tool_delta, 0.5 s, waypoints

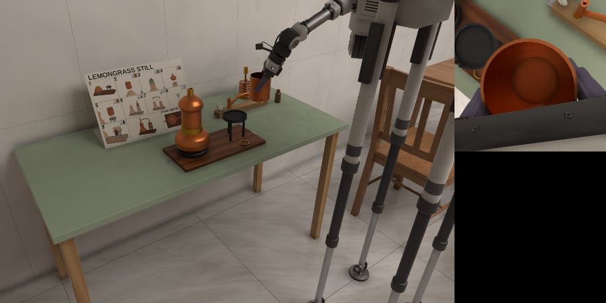R 135 570 1486, -50 87 5, 10 0 100, 86. Base. Camera 1493, 1 52 86, 100 -1 0

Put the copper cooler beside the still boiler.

R535410519530500447490 B500500500
